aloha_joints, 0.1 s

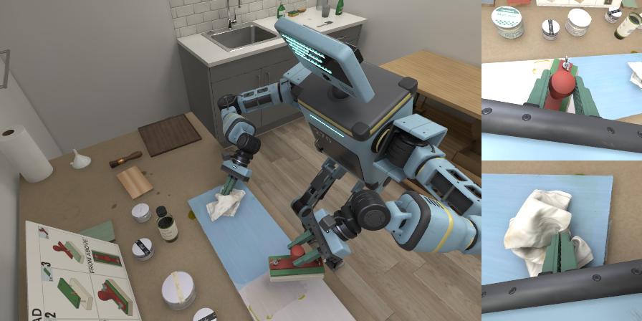R joints 99 38 -80 119 -146 72 65, 563 -86 38, 68 25 -69, 33 -94 -1, 2. L joints 128 73 -85 116 -102 56 28, 575 316 202, 71 -27 -65, -35 -94 1, 34. Torso joints 381. Base. Camera 853 553 845, -36 -64 -68, -85 53 -4
[2.238, 1.277, -1.488, 2.030, -1.785, 0.975, 0.492, 0.31, 1.731, 0.658, -1.401, 2.076, -2.549, 1.260, 1.131, 0.02, 0.381, 0.000, 0.000, 0.000]

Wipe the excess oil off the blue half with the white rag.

[2.238, 1.277, -1.488, 2.029, -1.785, 0.974, 0.491, 0.00, 1.738, 0.510, -1.431, 1.991, -2.587, 1.268, 1.153, 0.00, 0.381, 0.000, 0.000, 0.000]
